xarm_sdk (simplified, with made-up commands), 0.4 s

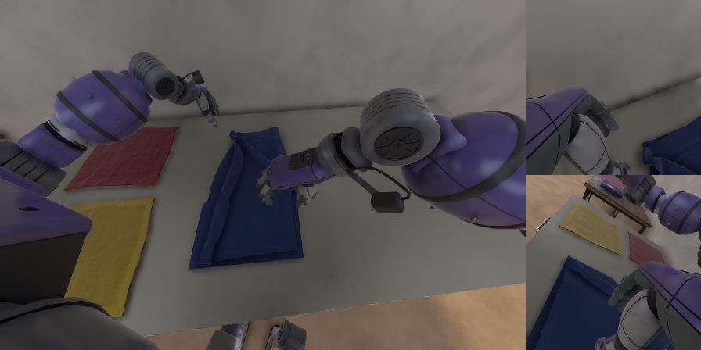R 342 41 933, 0 1 -100, -16 99 0, 46, tips 15 16 124, 21 77 125, 4 78 126, -13 78 122. L 577 344 902, 15 -31 -94, -90 -44 0, 46, tips 15 -16 124, 21 -77 126, 4 -78 125, -12 -78 122. Base. Head 20 54. Camera 167 25 1261, 55 20 -81, 34 -94 0
right.set_servo_cartesian([341.5, 41.2, 933.0, 179.7, 0.2, -170.8])
right.set_gripper_position(410)
right.move_thumb(15.1, 16.3, 124.2)
right.move_index(21.2, 77.4, 125.3)
right.move_middle(4.0, 77.7, 125.5)
right.move_ring(-12.8, 78.0, 121.8)
left.set_servo_cartesian([577.1, 344.1, 902.3, 179.9, -20.1, -63.9])
left.set_gripper_position(411)
left.move_thumb(15.0, -16.0, 124.1)
left.move_index(21.3, -77.3, 125.6)
left.move_middle(3.9, -77.6, 125.4)
left.move_ring(-12.4, -77.8, 121.8)
base.move(0.0, 0.0, 0.0)
head.move(20.2, 54.4)

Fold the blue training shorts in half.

right.set_servo_cartesian([403.5, -18.0, 931.5, 180.1, 0.2, -177.6])
right.set_gripper_position(411)
right.move_thumb(15.2, 15.8, 124.3)
right.move_index(21.2, 77.6, 125.4)
right.move_middle(3.7, 78.2, 125.0)
left.set_servo_cartesian([577.1, 344.0, 902.4, 179.9, -20.0, -63.9])
left.set_gripper_position(410)
left.move_thumb(14.9, -16.1, 124.1)
left.move_index(21.1, -77.7, 125.4)
left.move_middle(4.5, -78.3, 125.2)
left.move_ring(-12.8, -77.3, 121.8)
head.move(20.0, 54.4)
